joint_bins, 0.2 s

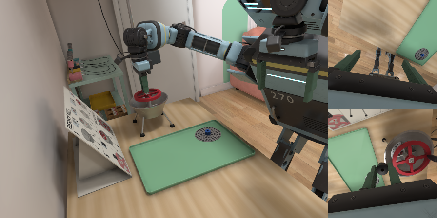R joints 157 56 -115 85 -70 99 -139, 523 -403 1091, 0 0 -100, -26 -97 0, 29. L joints 158 31 -91 99 -53 103 -108, 414 124 1185, 0 0 -100, 0 -100 0, 110. Torso joints 386. Base. Camera 933 425 1442, -45 -77 -45, -82 56 -14

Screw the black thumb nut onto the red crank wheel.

129 150 134 133 116 139 109 1 128 128 128 128 128 128 128 255 128 128 128 128
